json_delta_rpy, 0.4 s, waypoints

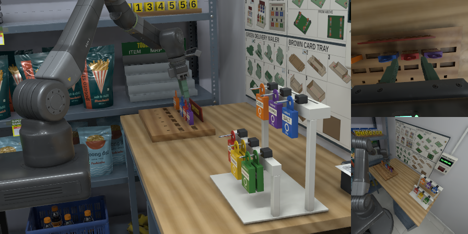R 568 397 134, 17 0 -98, 0 -100 0, 48. Base. Camera 200 -1248 504, 19 95 -27, 98 -21 -6

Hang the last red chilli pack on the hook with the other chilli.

{"arm": {"position": {"x": 0.0, "y": -1.0, "z": -42.5}}}
